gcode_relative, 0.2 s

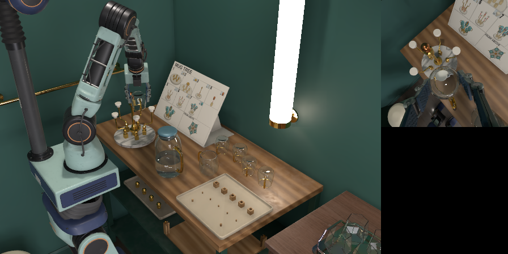R 411 291 1065, 18 35 -92, 88 -48 -1, 65. Base. Camera -392 -1197 1894, 51 70 -51, 80 -59 -2

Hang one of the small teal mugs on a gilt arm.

G91 G1 X-6.8 Y15.0 Z-17.4 A0.1 B-0.2 C0.8 S57.8
